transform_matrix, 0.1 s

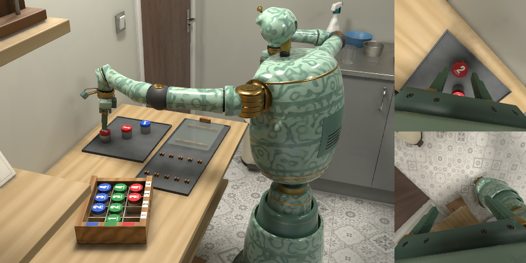R 341 -353 990, 0 0 -100, -100 8 0, 110. L 657 428 941, 8 10 -99, 78 -63 0, 53. Base. Camera -695 1463 1820, 56 -68 -48, -77 -64 1
right matrix: -0.078 -0.997 0.002 0.341 -0.997 0.078 0.000 -0.353 0.000 -0.002 -1.000 0.990; gripper: 0.110
left matrix: 0.622 0.779 0.078 0.657 0.773 -0.627 0.096 0.428 0.124 0.000 -0.992 0.941; gripper: 0.053
base: 0.000 0.000 0.000

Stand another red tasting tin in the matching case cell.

left matrix: 0.622 0.779 0.078 0.658 0.773 -0.627 0.096 0.429 0.124 0.000 -0.992 0.929
